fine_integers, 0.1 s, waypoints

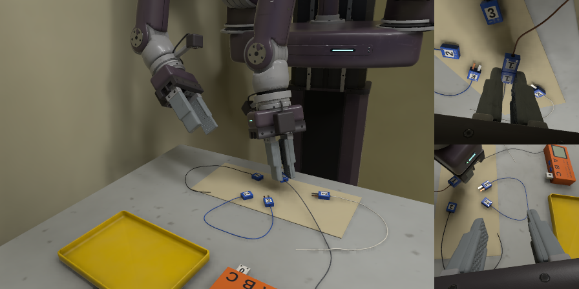R 414 -141 135, 34 68 -65, 91 -7 41, 50. L 378 8 42, 24 23 -94, -68 73 1, 15. Camera 924 159 356, -81 -43 -41, -44 89 -6
41361,-14139,13503,-17880,-19765,-11879,4974,37812,813,4167,-10359,26266,1834,1533

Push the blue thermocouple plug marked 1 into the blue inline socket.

41305,-14154,13542,-17870,-19633,-11954,4974,37846,737,4205,-10366,26298,1767,0
